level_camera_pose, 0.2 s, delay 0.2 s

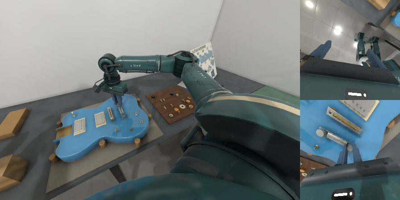R -167 351 408, -1 100 0, -95 -1 31, 17. L -440 82 -158, 0 100 0, 73 0 69, 110. Base. Head -43 39. Camera 421, 0 63 78, 100 0 0
R458588352499600500405499531017 L390520211500600500573500569110 B500500500 E500500

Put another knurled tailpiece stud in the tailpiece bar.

R458588352499600500465500594000
